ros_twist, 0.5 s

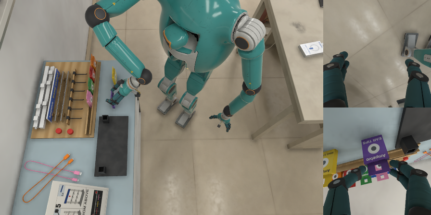R 480 -143 874, 48 -54 -70, 83 52 17, 53, tips 0 -34 146, 12 36 147, -12 36 147. L 29 364 351, 0 0 -100, 2 -100 0, 126, tips 0 75 145, 12 -74 147, -12 -74 147. Base. Camera 748 351 1916, -33 -23 -92, -62 79 3

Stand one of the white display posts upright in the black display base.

right_twist: {linear: {x: -0.028, y: 0.024, z: 0.038}, angular: {x: 0.00, y: 0.00, z: 0.00}}
right_gripper: {position: 0.056}
right_thumb: {thumb_x: 0.000, thumb_y: 0.000, thumb_z: 0.000}
right_index: {index_x: 0.000, index_y: -0.002, index_z: 0.000}
right_middle: {middle_x: 0.000, middle_y: 0.000, middle_z: 0.000}
left_twist: {linear: {x: 0.000, y: 0.000, z: 0.000}, angular: {x: 0.00, y: 0.00, z: 0.00}}
left_gripper: {position: 0.126}
left_thumb: {thumb_x: 0.000, thumb_y: 0.000, thumb_z: 0.000}
left_index: {index_x: 0.000, index_y: 0.000, index_z: 0.000}
left_middle: {middle_x: 0.000, middle_y: 0.000, middle_z: 0.000}
cmd_vel: {linear: {x: 0.000, y: 0.000}, angular: {z: 0.000}}
